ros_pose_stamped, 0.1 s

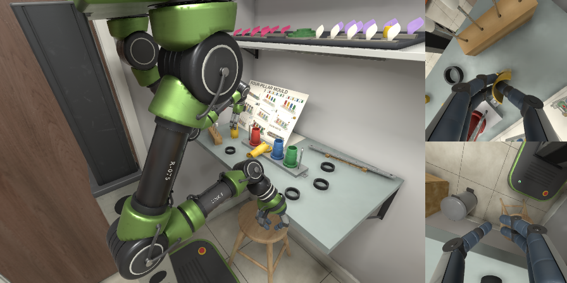R 271 -270 860, 10 -3 -99, -46 89 -7, 13, tips 0 -16 146, 12 14 147, -12 14 147. L 529 283 935, -31 0 -95, 75 61 -24, 0, tips 0 7 145, 12 -5 146, -12 -6 147. Base. Camera -102 -568 1484, 42 74 -52, 84 -53 -8
right_pose: {position: {x: 0.2710, y: -0.2703, z: 0.8603}, orientation: {x: -0.236, y: 0.970, z: -0.025, w: 0.046}}
right_gripper: {position: 0.0130}
right_thumb: {thumb_x: 0.0000, thumb_y: -0.0159, thumb_z: 0.1458}
right_index: {index_x: 0.0115, index_y: 0.0141, index_z: 0.1468}
right_middle: {middle_x: -0.0115, middle_y: 0.0142, middle_z: 0.1465}
left_pose: {position: {x: 0.5290, y: 0.2825, z: 0.9352}, orientation: {x: -0.436, y: -0.887, z: 0.068, w: 0.139}}
left_gripper: {position: 0.0000}
left_thumb: {thumb_x: 0.0000, thumb_y: 0.0068, thumb_z: 0.1448}
left_index: {index_x: 0.0115, index_y: -0.0053, index_z: 0.1459}
left_middle: {middle_x: -0.0115, middle_y: -0.0056, middle_z: 0.1467}
base: {forward: 0.0000, left: 0.0000, turn_left: 0.000}

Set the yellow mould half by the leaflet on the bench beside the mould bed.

right_pose: {position: {x: 0.2711, y: -0.2702, z: 0.8603}, orientation: {x: -0.236, y: 0.970, z: -0.025, w: 0.046}}
right_gripper: {position: 0.0126}
right_thumb: {thumb_x: 0.0000, thumb_y: -0.0158, thumb_z: 0.1458}
right_index: {index_x: 0.0115, index_y: 0.0140, index_z: 0.1464}
right_middle: {middle_x: -0.0115, middle_y: 0.0143, middle_z: 0.1465}
left_pose: {position: {x: 0.5293, y: 0.2826, z: 0.9351}, orientation: {x: -0.436, y: -0.887, z: 0.068, w: 0.139}}
left_gripper: {position: 0.0011}
left_thumb: {thumb_x: 0.0000, thumb_y: 0.0104, thumb_z: 0.1448}
left_index: {index_x: 0.0115, index_y: -0.0092, index_z: 0.1464}
left_middle: {middle_x: -0.0115, middle_y: -0.0095, middle_z: 0.1471}
base: {forward: -0.0001, left: 0.0000, turn_left: 0.000}
